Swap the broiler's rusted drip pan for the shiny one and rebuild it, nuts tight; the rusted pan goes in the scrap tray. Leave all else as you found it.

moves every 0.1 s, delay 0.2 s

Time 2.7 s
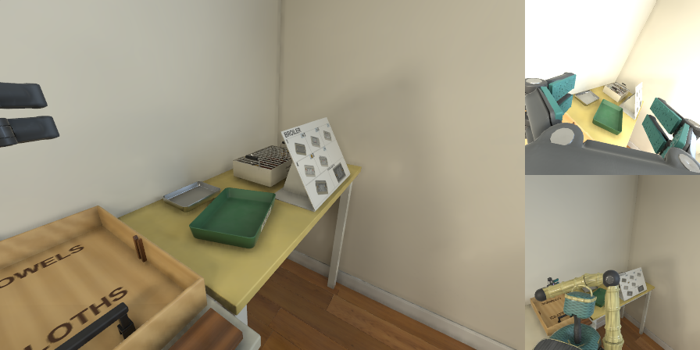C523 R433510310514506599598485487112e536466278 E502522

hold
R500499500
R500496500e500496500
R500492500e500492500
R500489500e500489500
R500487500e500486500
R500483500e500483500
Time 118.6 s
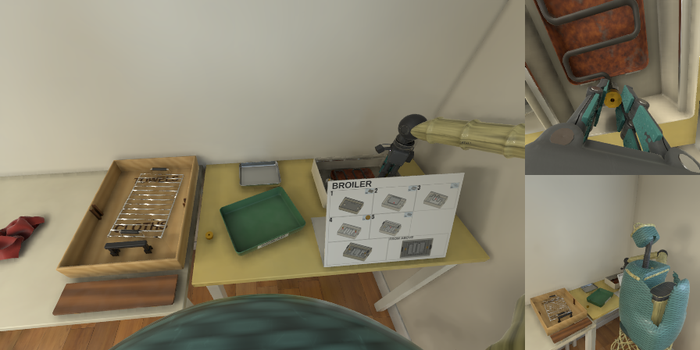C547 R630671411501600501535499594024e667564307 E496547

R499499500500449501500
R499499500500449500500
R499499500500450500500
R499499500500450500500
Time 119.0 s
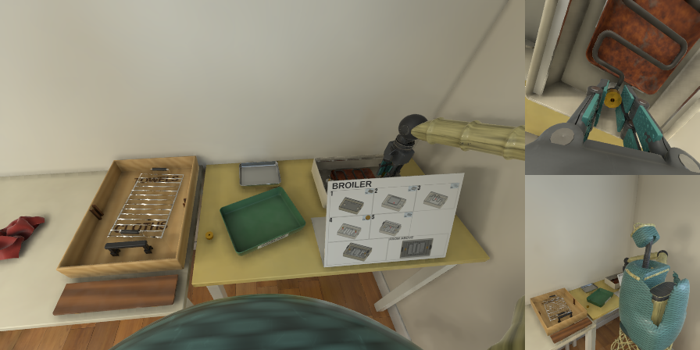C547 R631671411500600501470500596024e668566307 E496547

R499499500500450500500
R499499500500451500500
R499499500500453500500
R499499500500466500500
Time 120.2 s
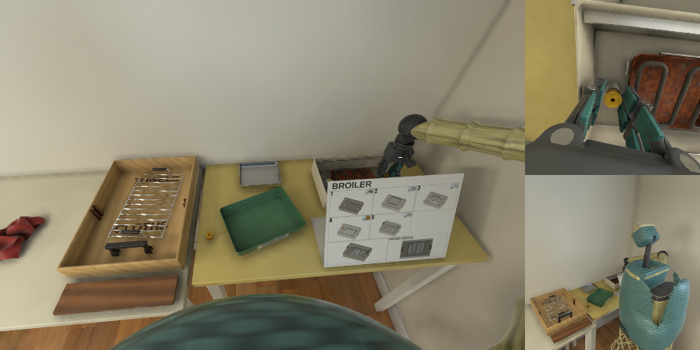C547 R631671412500600500402500519034e668567307 E496547

R499499499500552500500
R499499500500552500500
R499499500500552500500
R499499500499552500500e499501502
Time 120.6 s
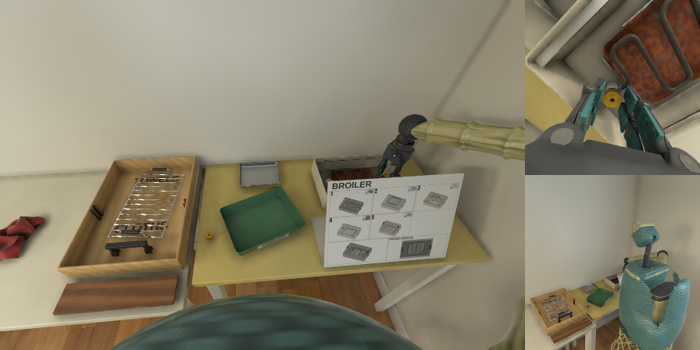C547 R631671411500600500443500582033e668566307 E496547

R499500500499552500500
R500500499500552499500
R500499499500552499500
R499499499500552500500
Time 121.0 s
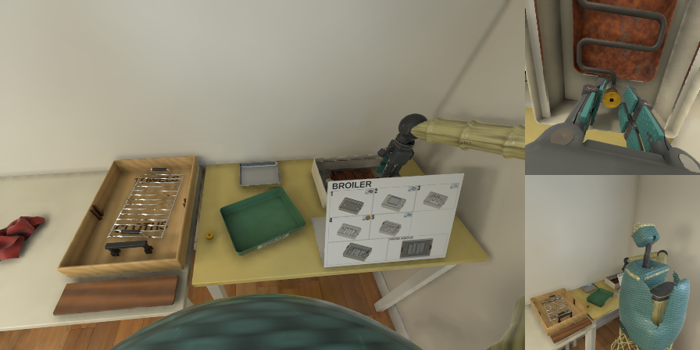C547 R630671412499600500518500598033e667565308 E496547

R499499500500552500500
R499499500500552499500
R499499500500552499500e500501500
R499499500500552500500
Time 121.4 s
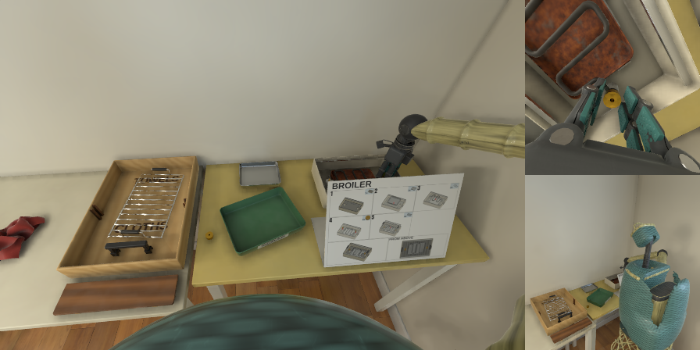C547 R631671412500600500582500558033e667564308 E496547

R500500499500552500500
R499499500500552500500
R499499500500552500500
R499499499500552499500
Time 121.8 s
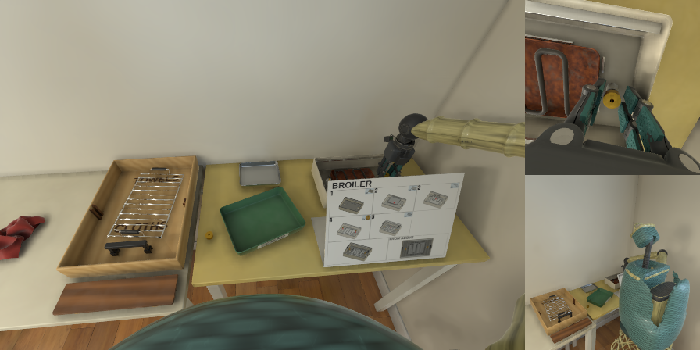C547 R631671412500600500599500483033e667563308 E496547

R499499499500552499500
R499499500500552500500
R500500500500552500500
R499499500499552500500e499498501
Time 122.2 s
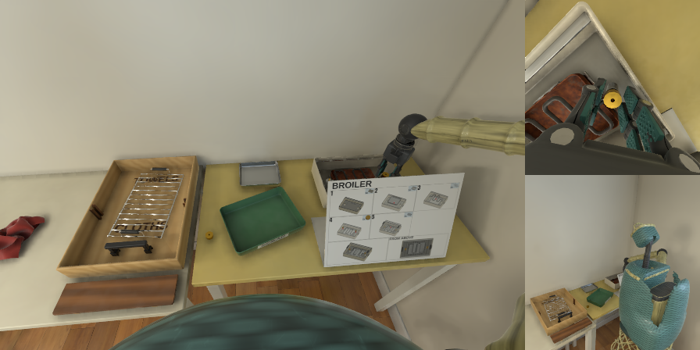C547 R630671412500600501558500419033e666561309 E496547

R499499500499552500500
R499499500500552499500
R499499500500549499500
R499499499500544500487
